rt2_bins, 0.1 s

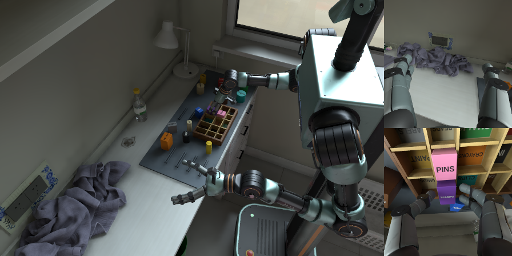R 449 -392 83, 31 -6 -95, 25 97 2, 44, tips 0 -32 145, 12 29 147, -12 29 147. L 482 247 354, 98 0 -19, 0 -100 0, 126, tips 0 75 145, 12 -74 147, -12 -74 147. Base. Camera 337 761 1210, 13 -65 -74, -98 -19 -1

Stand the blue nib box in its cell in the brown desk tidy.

0 135 128 135 129 136 118 150 128 128 128 128 128 128 128 128 128 127 128 128 128 128 128 0 128 128 128 128 128 128 128 128 128 128 128 128
